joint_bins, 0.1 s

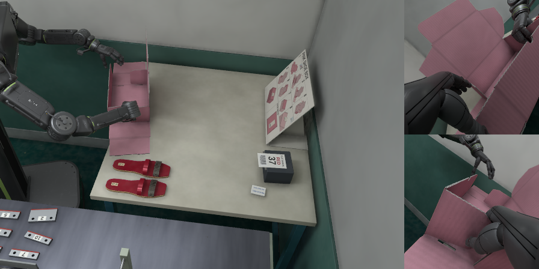R joints 47 31 -58 66 104 -66 -66, 521 -103 834, -16 22 -96, 16 97 20, 0, tips 10 38 103, 17 45 106, 3 49 106, -11 39 102, -24 41 92. L joints 2 44 -13 113 54 -37 -11, 506 215 900, 36 -23 -90, -77 48 -43, 81, tips 13 11 103, 18 -89 104, 3 -89 105, -10 -90 102, -24 -88 86. Torso joints 759. Base. Camera 477 -1431 2045, 22 67 -71, 97 -25 6

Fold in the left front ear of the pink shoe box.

128 128 128 128 128 128 128 0 128 128 128 128 128 128 128 128 128 128 128 128 128 128 128 128 128 128 128 128 128 128 255 128 128 128 128 128 128 128 128 128 128 128 128 128 128 128 128 128 128 128
